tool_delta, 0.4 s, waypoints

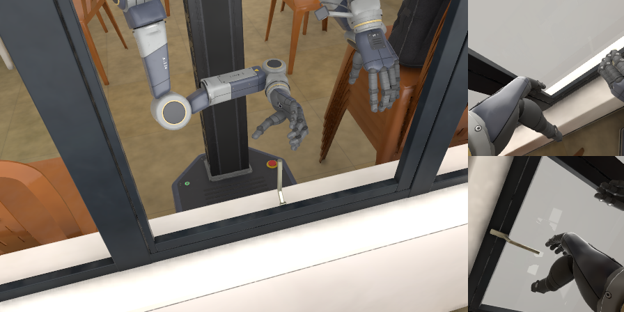R 61 593 691, -53 17 -83, 82 -14 -56, 87, tips 15 -3 124, 21 100 125, 4 98 125, -12 95 122, -29 95 107. L 273 517 754, 0 100 0, -25 0 97, 96, tips 15 12 123, 21 -106 124, 4 -106 125, -13 -107 122, -28 -104 102. Camera 1382, -4 68 73, 100 6 0

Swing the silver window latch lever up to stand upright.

R459477493500519517508t500491499i500506499m500507501r500512500l501510495 L500500500500500500500
